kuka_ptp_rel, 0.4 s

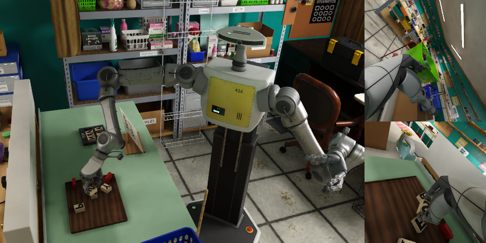R joints 44 78 -80 110 20 -46 92, 612 -431 85, 4 -2 -100, 98 -20 5, 23, tips 14 23 134, 16 76 135, 7 48 68, -11 45 61. L joints -3 36 50 128 -109 60 -88, 484 438 468, 74 -67 12, -67 -70 24, 104, tips 9 10 133, 25 -112 135, 6 -113 135, -11 -113 131. Torso joints 789. Base. Camera 1507 389 1199, -77 -35 -53, -44 90 6

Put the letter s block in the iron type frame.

R: PTP_REL {A1 -5.27, A2 8.53, A3 -0.52, A4 -1.64, A5 -12.17, A6 24.58, A7 -11.63}
R: GRIP(7.7)
R: SET_ring({ring_x 0.0, ring_y 1.1, ring_z -0.5})
L: PTP_REL {A1 -0.15, A2 -0.27, A3 -0.12, A4 -0.04, A5 0.01, A6 -0.19, A7 -0.33}
SET_torso({t1 1.9})
